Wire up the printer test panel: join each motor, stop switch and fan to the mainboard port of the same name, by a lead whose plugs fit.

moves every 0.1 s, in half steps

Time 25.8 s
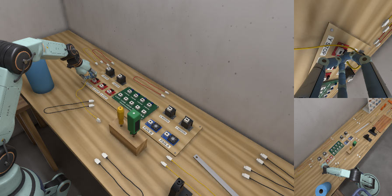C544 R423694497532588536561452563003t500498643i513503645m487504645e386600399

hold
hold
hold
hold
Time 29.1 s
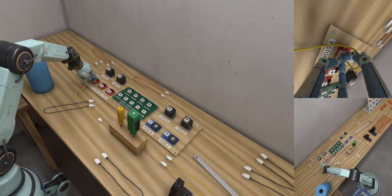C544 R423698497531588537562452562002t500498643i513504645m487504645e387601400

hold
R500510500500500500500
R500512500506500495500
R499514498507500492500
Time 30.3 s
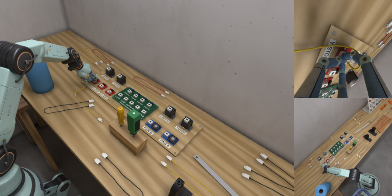C544 R423699497532587538561450561002t500499643i513504645m488504645e387601400

R500514500507500492500
R503510503495500504500
hold
R503510503497500503500
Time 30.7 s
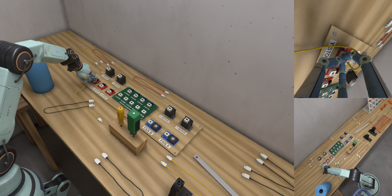C544 R423699496532587538561450561002t500499642i513504645m488505645e386601399

hold
hold
R504510505494500505500
R504512505492500506500
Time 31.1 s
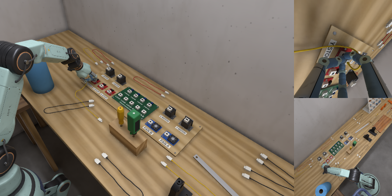C544 R423699496530588536562453562002t500499642i513504645m488505645e387601400

R504512505496500502500
R503512503503500497500
R503508501
R502502504502500499500
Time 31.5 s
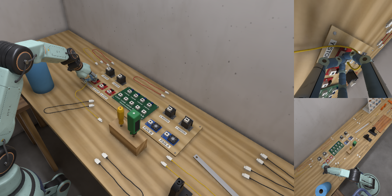C544 R423699496532587537562451562002t500499642i513504645m488504645e387601400

R503498503
R503494503
hold
hold
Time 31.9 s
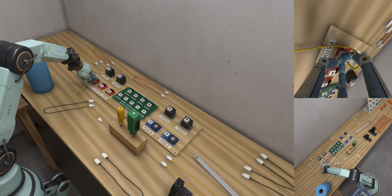C544 R423699497532587537562451562002t500498643i513503645m487504645e387601399

hold
R500500500
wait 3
Rt500509495i479492488m520492488
R500498500t500499499i487497494m512496494
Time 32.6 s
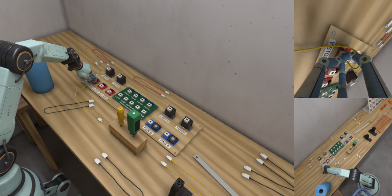C544 R423699497532587538562451562003t500498643i513503645m487504645e387601399

R501496502t500487502i499503499m501503499
Rt500481504i505507501m495506502
Rt500481504i506508501m494508502
Rt500490502i506508501m495508501
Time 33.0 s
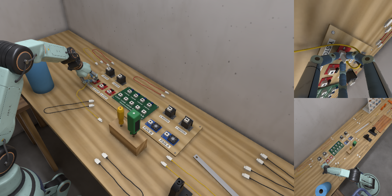C544 R423698497532587538562451562023t500479647i517509646m483510647e387601399

Ri503504501m497503501
Rt500501500i501501500m499500500
Rt500501500m500499500
Rm501499500
R499502498i499499500
hold
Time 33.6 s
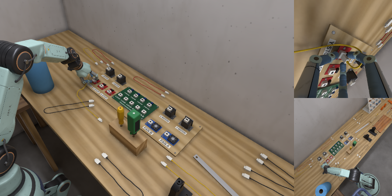C544 R423699497532587538562451562026t500479647i518511646m482511647e386600399

R496492495
R488474488499498498500
R483462482497494495500
R485466483493484490500
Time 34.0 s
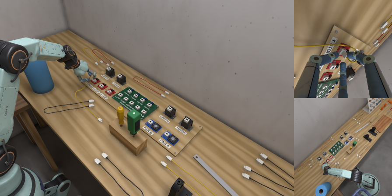C544 R421693494533587538558450564026t500479647i518511646m482511647e385597396

R491478485488474484500
R493484485484470481500
R492486482483470482500
R493488479483472482500
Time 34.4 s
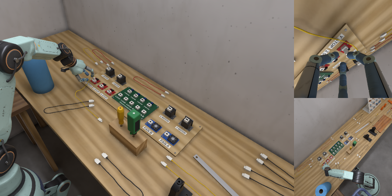C544 R419689490536586536535452580026t500479647i518511646m482511647e383595392

R496492478482472480500
R496496478482472480500
R496496478481472482500t500505500i496498500m505497500
R496498478481474482500
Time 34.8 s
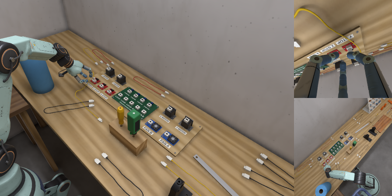C544 R419688485542585532510460591022t500481647i516510647m483510647e382593389

R496500478480474481500t500505500i496497500m505497500
R496500478480474481500t500502499i498498499m503498498
R498500477479472483500t500511495i486492493m515491492
R498500477479472483500t500503499i497498499m504498498
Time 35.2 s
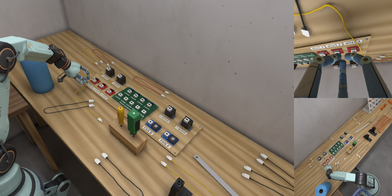C544 R418688480547584529486475596003t500489644i509505644m493504643e381591387

R498502477479474483500t500510495i488493493m512493493
R498502477478474481500t500496503i505503504m494504504
R498504477479474483500i504503503
R496502478479474483500
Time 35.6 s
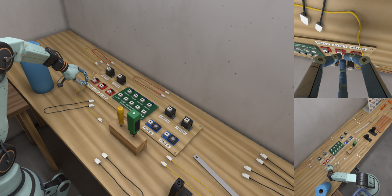C544 R418688475552581526465493593008t500487646i511506646m490506646e380590386

R496502478477474484500
R498502477477474484500
R498502477479474483500
R498502477478474481500
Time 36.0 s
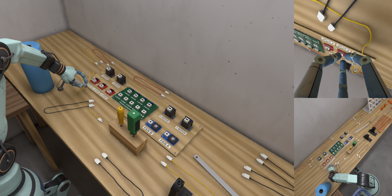C544 R418689470557578524447513584011t500486647i512507646m488507647e379589384

R498502477476476482500
R499504478475476485500
R499502478475474485500
R498502477477474484500
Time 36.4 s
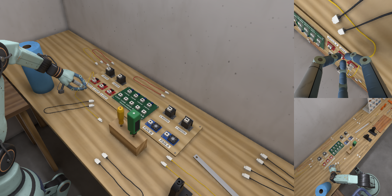C544 R417689465562575522435534568011t500486647i512507646m488507647e378588382

R496502478477476484500
R498504477476476482500
R499504478475476485500
R499504478475474485500
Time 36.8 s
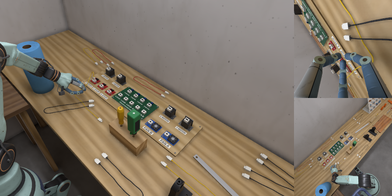C544 R417689460567571521429553547011t500486647i512507646m488507647e377588381

R499506478475476485500
R499508478475476483500
R499510478475476483500
R500510480475478485500
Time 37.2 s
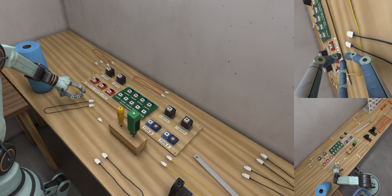C544 R417691455572566521430568523011t500486647i512507646m488507647e377587381

R501512482474478486500
R502516486473478484500
R503518488473478484500
R505520491472478487500
